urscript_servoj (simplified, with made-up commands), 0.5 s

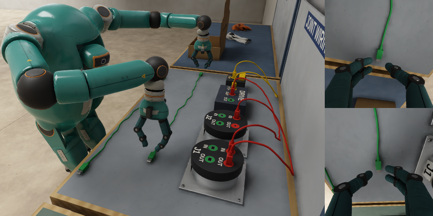R joints 75 60 -61 97 78 -98 51, 487 -276 58, 0 -19 -98, 100 -1 0, 28, tips 0 -23 145, 12 22 147, -12 22 146. L joints 59 71 -42 81 73 -97 27, 500 467 62, -1 17 -99, -99 -13 -1, 28, tips 0 23 145, 12 -22 147, -12 -22 146. Torso joints 477. Base. Camera 719 -854 539, -28 82 -49, 95 32 -1
right: servoj([1.3092, 1.0536, -1.0688, 1.6891, 1.3575, -1.7178, 0.8929])
right: rq_move(199)
right: set_thumb([0.000, -0.023, 0.145])
right: set_index([0.012, 0.022, 0.147])
right: set_middle([-0.012, 0.022, 0.146])
left: servoj([1.0327, 1.2451, -0.7308, 1.4223, 1.2727, -1.7006, 0.4764])
left: rq_move(199)
left: set_thumb([0.000, 0.023, 0.145])
left: set_index([0.012, -0.022, 0.147])
left: set_middle([-0.012, -0.022, 0.146])
set_torso([0.477])
set_base([0.000, 0.000, 0.0000])

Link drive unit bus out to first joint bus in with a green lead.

right: servoj([1.2640, 1.0238, -1.0897, 1.6716, 1.3111, -1.6734, 0.9111])
right: set_middle([-0.012, 0.022, 0.147])
left: servoj([0.9771, 1.2312, -0.7441, 1.4532, 1.2491, -1.6188, 0.3703])
left: rq_move(198)
left: set_middle([-0.012, -0.023, 0.146])
